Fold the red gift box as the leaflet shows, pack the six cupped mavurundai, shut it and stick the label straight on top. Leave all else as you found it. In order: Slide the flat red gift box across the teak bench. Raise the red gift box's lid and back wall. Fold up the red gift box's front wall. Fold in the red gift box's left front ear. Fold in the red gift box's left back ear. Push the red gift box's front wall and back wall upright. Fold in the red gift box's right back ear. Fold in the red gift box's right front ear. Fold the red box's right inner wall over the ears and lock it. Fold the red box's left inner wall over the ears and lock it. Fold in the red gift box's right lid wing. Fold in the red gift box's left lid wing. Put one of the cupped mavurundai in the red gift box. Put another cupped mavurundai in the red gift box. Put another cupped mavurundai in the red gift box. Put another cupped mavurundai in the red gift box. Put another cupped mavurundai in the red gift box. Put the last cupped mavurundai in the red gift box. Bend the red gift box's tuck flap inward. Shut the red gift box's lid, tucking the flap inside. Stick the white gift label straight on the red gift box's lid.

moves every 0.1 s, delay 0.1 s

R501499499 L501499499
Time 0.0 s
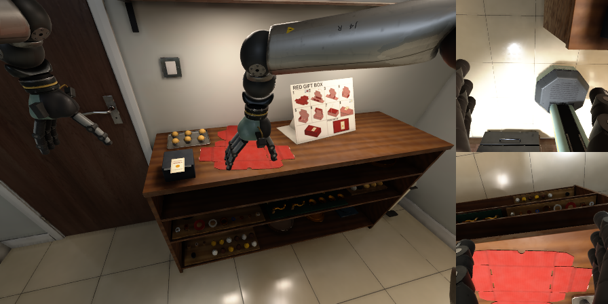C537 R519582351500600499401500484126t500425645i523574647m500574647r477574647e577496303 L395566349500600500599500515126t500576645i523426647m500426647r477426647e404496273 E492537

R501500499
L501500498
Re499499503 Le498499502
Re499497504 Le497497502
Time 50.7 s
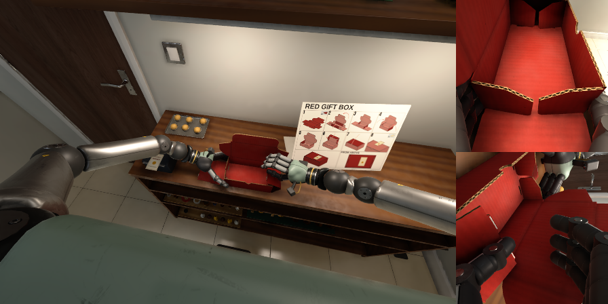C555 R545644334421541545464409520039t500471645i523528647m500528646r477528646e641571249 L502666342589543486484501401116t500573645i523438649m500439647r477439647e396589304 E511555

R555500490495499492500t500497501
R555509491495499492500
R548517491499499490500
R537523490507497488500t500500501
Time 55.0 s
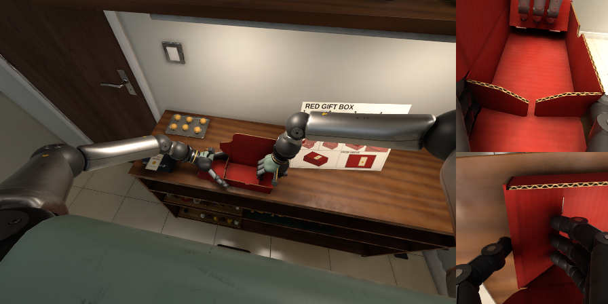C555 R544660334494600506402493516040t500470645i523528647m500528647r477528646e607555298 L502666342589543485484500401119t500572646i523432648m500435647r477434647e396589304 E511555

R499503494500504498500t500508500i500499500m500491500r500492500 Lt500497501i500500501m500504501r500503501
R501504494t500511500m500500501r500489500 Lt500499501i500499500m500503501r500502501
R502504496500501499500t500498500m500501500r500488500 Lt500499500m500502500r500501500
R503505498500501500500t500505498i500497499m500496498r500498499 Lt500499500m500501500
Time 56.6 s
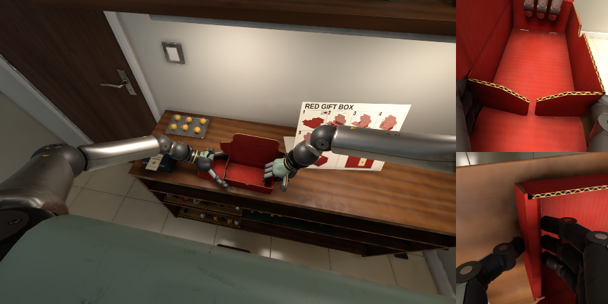C555 R548663331474596510406473519014t500484643i523517645m500516646r477515646e621558286 L502666342589543485484500401120t500573646i523433648m500436647r477434647e396589304 E511555

Rt500515494i500493498m500488496 Lt500497501i500501500m500503500r500502500
Lt500498501i500499500
Rt500517493i500492497m500487495r500487495 Lt500499501i500501500m500502501r500501500
Li500499500m500502501
Rt500518492i500491497m500486495r500486495 Lt500499500m500501500r500500501
Lt500497501i500501500m500503500r500501500
R501499498t500520491m500485494r500485494 Lt500494502i500504501m500505501r500503501
Li500505501
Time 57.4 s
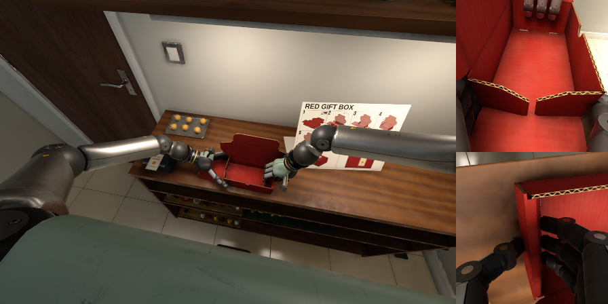C555 R548663331474596510406473519013t500485643i523516645m500515646r477515646e621558286 L502666342589543485484500401121t500574645i523431648m500435647r477434647e396589304 E511555

R501500499t500521490i500490496 Lt500496501i500502500m500504501
Rt500522490i500489496m500484493r500484493 Lt500498501i500499500m500503501r500502501
Lm500502500r500501500
R500499499500500501500t500523489m500483493r500483493 Lt500499500i500498499m500501500
R500498499501500502500t500523488i500488495 Lt500499500r500500499
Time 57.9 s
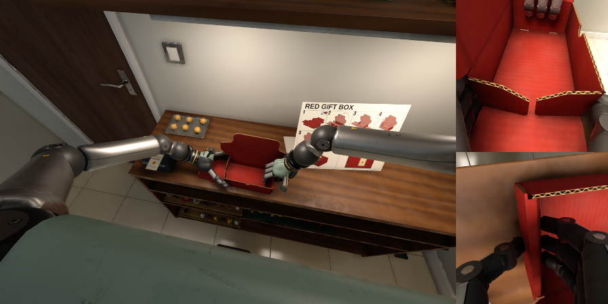C555 R548663331474596511406473519013t500485643i523516645m500515646r477515646e621558286 L502666342589543485484500401121t500574645i523432648m500435647r477434647e396589304 E511555

R501498499501501502500
R501497499501501503500 Li500498499
hold
Rm500482492r500482492
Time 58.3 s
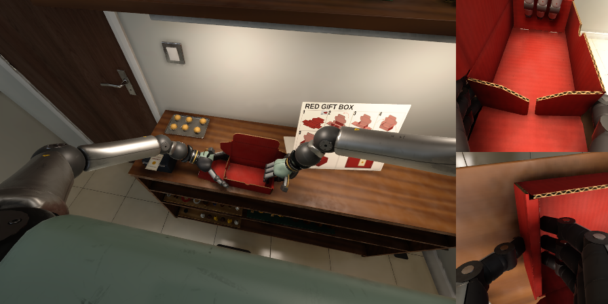C555 R548662331472595511407470520012t500485643i523516645m500515646r477515646e623559284 L502666342589543485483500401121t500574645i523431647m500435647r477434646e396589304 E511555

Lt500500501i500499500m500501500
hold
hold
R500498499500500501500 Lt500499500
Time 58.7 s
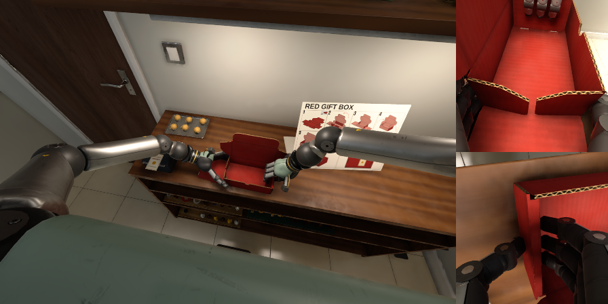C555 R548662331471595512407469520012t500485643i523516645m500515646r477515646e623559284 L502666342589543485483500401123t500575645i523429647m500435646r477434646e396589304 E511555

R500497499500500502500
R500497499501500503500
R500497498501500503500
R500498499 Lr500499500
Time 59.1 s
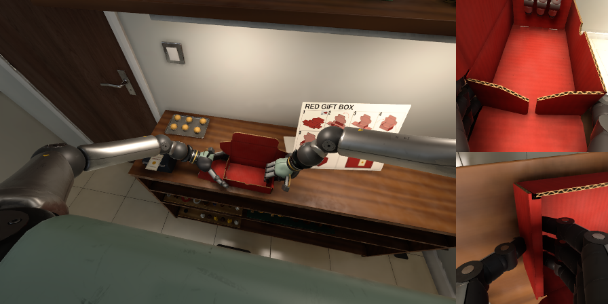C555 R548662331469594512407467519010t500486643i523514644m500513646r477513646e624559283 L502666342589543485483500401123t500575645i523429647m500435646r477434646e396589304 E511555

hold
Li500499500
Rt500520491i500492497m500486494r500487495
hold
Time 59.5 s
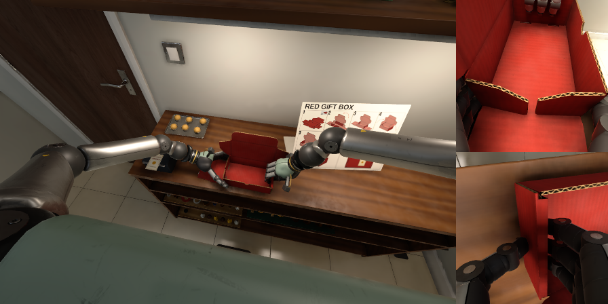C555 R548661331468594512408466519004t500489642i523511643m500510644r477510645e625559282 L502666342589543485483500401123t500575645i523429647m500434646r477433646e396589304 E511555

hold
R499503499499500494500
R498507499497500488500
R497508500497501486500
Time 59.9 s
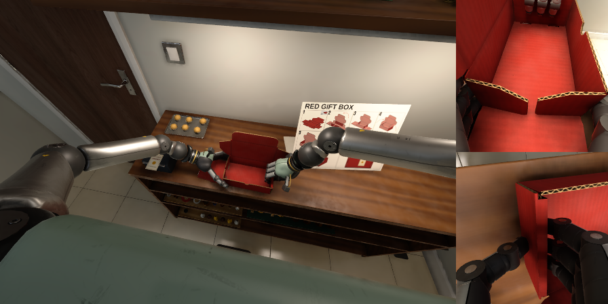C555 R548662331471595511407470519004t500489642i523511644m500510645r477510645e623559284 L501666342589543485484500401123t500575645i523428646m500434646r477433646e395589304 E511555

R496508500497501485500t500522489i500490496m500484493r500485493
R497511500496500484500
R498514500496500485500t500525486i500491498m500488496r500487495e462501526 Lm500502501
R499514499498500491500
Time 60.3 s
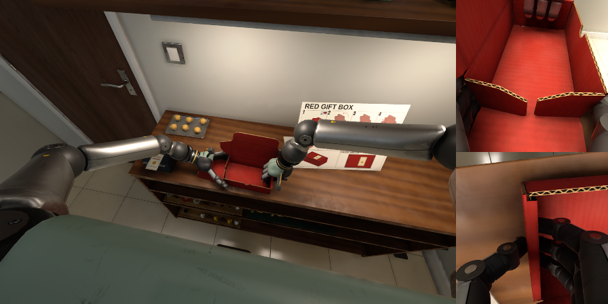C555 R547664332493599507402491520003t500488643i523510643m500509644r477509644e610557296 L502667343589543485484500401124t500575645i523428646m500433646r477432646e396589304 E511555

Lr500501501
hold
hold
R499508499 Lm500501500
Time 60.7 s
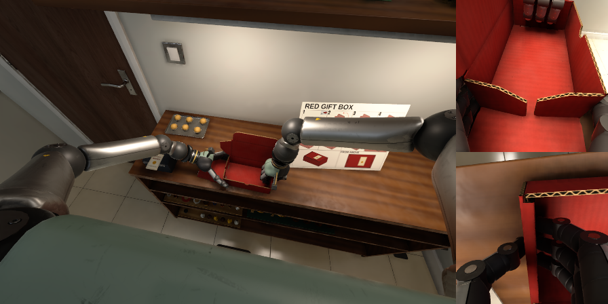C555 R548665332501600506402499520003t500489642i523511644m500510645r477509645e605556300 L502666343589543485484500401124t500575645i523428646m500433646r477432646e396589305 E511555

R499506499 L499499500500501501500t500499500m500501500r500500499
L487495502501502504500t500501500i500499500m500499500r500499500
L473491505501503508500
L467488507502504510500t500502500i500498500m500498500r500498500
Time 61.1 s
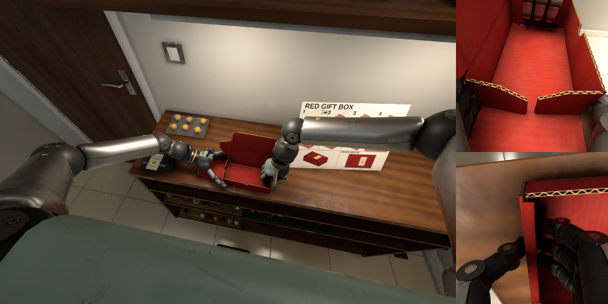C555 R547665332500600506402499520003t500489642i523511644m500510645r477510645e605556299 L499666343588546484482500402124t500575645i523427646m500433646r477432646e395587304 E511555

L468487507502503509500t500504498i500496498m500493500r500493499
L468486508501502507500t500506497i500494497m500490498r500491498
L472486506501501506500t500504497i500496498e489480500
L483491504t500502499i500498499
